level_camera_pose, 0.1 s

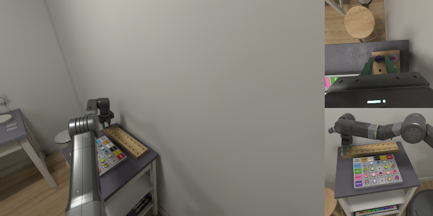R -437 627 835, -19 97 17, 66 0 75, 35. Camera 685, 0 49 87, 100 0 0
R391657459481597517566500575035

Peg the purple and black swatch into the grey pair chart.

R391660459
